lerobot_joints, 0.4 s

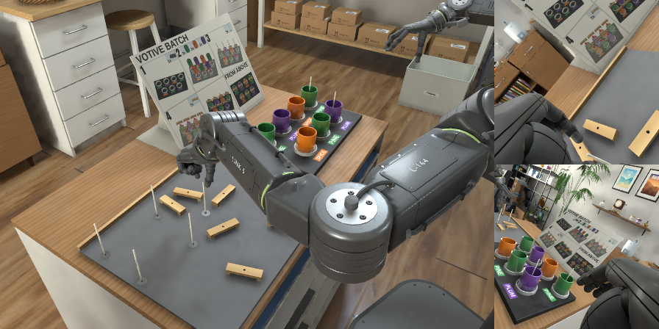R joints 82 71 -84 93 139 -52 -46, 520 -256 187, -3 44 -90, 59 73 34, 81, tips 13 -10 103, 18 89 104, 3 90 105, -11 90 102, -24 88 86. L joints 122 99 -125 106 74 -52 18, 448 504 114, 0 0 -100, -99 -10 0, 12, tips 13 -22 105, 13 -58 106, 5 -36 62, -8 -34 55, -18 -33 50. Torso joints 634. Base. Camera -129 807 662, 63 -46 -62, -59 -81 1
{"right_j1.pos": 82.1, "right_j2.pos": 71.4, "right_j3.pos": -84.3, "right_j4.pos": 93.2, "right_j5.pos": 138.5, "right_j6.pos": -52.0, "right_j7.pos": -45.8, "right_grip.pos": 100, "right_thumb_x.pos": 12.5, "right_thumb_y.pos": -10.4, "right_thumb_z.pos": 103.3, "right_index_x.pos": 17.7, "right_index_y.pos": 89.0, "right_index_z.pos": 104.3, "right_middle_x.pos": 3.3, "right_middle_y.pos": 89.6, "right_middle_z.pos": 105.3, "right_ring_x.pos": -10.5, "right_ring_y.pos": 89.9, "right_ring_z.pos": 102.2, "right_little_x.pos": -23.6, "right_little_y.pos": 87.9, "right_little_z.pos": 85.8, "left_j1.pos": 121.9, "left_j2.pos": 99.3, "left_j3.pos": -125.3, "left_j4.pos": 105.6, "left_j5.pos": 73.6, "left_j6.pos": -52.1, "left_j7.pos": 17.7, "left_grip.pos": 15, "left_thumb_x.pos": 12.5, "left_thumb_y.pos": -22.5, "left_thumb_z.pos": 104.8, "left_index_x.pos": 13.0, "left_index_y.pos": -57.8, "left_index_z.pos": 105.6, "left_middle_x.pos": 5.3, "left_middle_y.pos": -36.3, "left_middle_z.pos": 61.9, "left_ring_x.pos": -7.9, "left_ring_y.pos": -34.0, "left_ring_z.pos": 55.4, "left_little_x.pos": -17.6, "left_little_y.pos": -33.0, "left_little_z.pos": 50.0, "t1.pos": 633.9, "forward.pos": 0.0, "left.pos": 0.0, "turn_left.pos": 0.0}

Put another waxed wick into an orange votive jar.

{"right_j1.pos": 82.1, "right_j2.pos": 71.4, "right_j3.pos": -84.2, "right_j4.pos": 93.2, "right_j5.pos": 138.5, "right_j6.pos": -52.0, "right_j7.pos": -45.8, "right_grip.pos": 100, "right_thumb_x.pos": 12.5, "right_thumb_y.pos": -10.3, "right_thumb_z.pos": 103.3, "right_index_x.pos": 17.8, "right_index_y.pos": 89.0, "right_index_z.pos": 104.3, "right_middle_x.pos": 3.3, "right_middle_y.pos": 89.6, "right_middle_z.pos": 105.3, "right_ring_x.pos": -10.6, "right_ring_y.pos": 89.9, "right_ring_z.pos": 102.2, "right_little_x.pos": -23.7, "right_little_y.pos": 87.8, "right_little_z.pos": 85.8, "left_j1.pos": 119.8, "left_j2.pos": 98.8, "left_j3.pos": -127.3, "left_j4.pos": 105.0, "left_j5.pos": 72.3, "left_j6.pos": -47.9, "left_j7.pos": 18.8, "left_grip.pos": 11, "left_thumb_x.pos": 12.5, "left_thumb_y.pos": -24.5, "left_thumb_z.pos": 103.6, "left_index_x.pos": 13.1, "left_index_y.pos": -53.6, "left_index_z.pos": 105.4, "left_middle_x.pos": 5.2, "left_middle_y.pos": -36.2, "left_middle_z.pos": 61.5, "left_ring_x.pos": -8.9, "left_ring_y.pos": -34.0, "left_ring_z.pos": 55.4, "left_little_x.pos": -17.6, "left_little_y.pos": -32.0, "left_little_z.pos": 50.0, "t1.pos": 633.9, "forward.pos": -0.1, "left.pos": 0.1, "turn_left.pos": 0.0}
